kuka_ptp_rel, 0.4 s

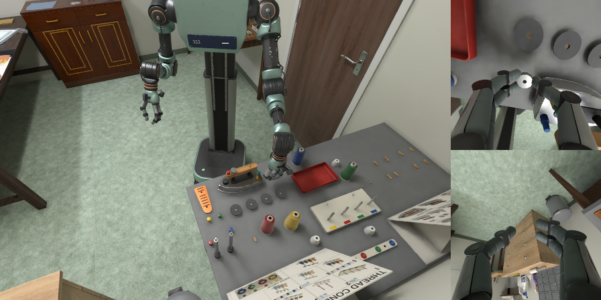R joints -15 8 138 0 -100 -64, 390 -278 188, 39 -11 -91, 36 93 5, 32, tips 0 -25 145, 12 24 147, -12 24 147. L joints 31 12 61 11 -92 124, 571 338 63, 0 -1 -100, 63 -77 0, 15, tips 0 17 145, 12 -16 146, -12 -16 146. Torso joints 824. Base. Camera 1185 195 942, -64 -8 -76, -12 99 0

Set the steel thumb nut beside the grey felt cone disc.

R: GRIP(32.3)
L: PTP_REL {A1 0.37, A2 -0.34, A3 -3.96, A4 -0.32, A5 3.56, A6 -0.51}
L: GRIP(0.6)
